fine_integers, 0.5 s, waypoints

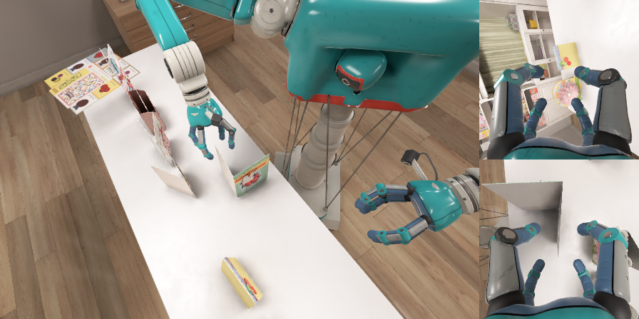R 365 -363 163, 34 27 -90, 3 -96 -28, 70, tips 0 -42 123, 41 0 123, 0 41 123, -42 0 123. L 520 -21 236, 32 -81 -49, -78 6 -62, 60, tips 0 37 123, 37 0 123, 0 -37 123, -36 0 123. Camera 678 -204 683, -47 -15 -87, -20 98 -6
36538,-36319,16345,-28123,337,-5004,6967,0,-4180,12323,4116,0,12265,0,4127,12277,-4152,0,12281,52018,-2108,23632,13958,-21346,14643,5979,0,3665,12290,3652,0,12280,0,-3655,12307,-3647,0,12321

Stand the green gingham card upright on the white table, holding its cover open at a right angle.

35620,-37124,22951,-28121,341,-4994,7037,0,-4190,12320,4152,0,12268,0,4210,12265,-4188,0,12285,52013,-2101,23634,13958,-21346,14643,6022,0,3673,12288,3655,0,12261,0,-3628,12320,-3636,0,12328
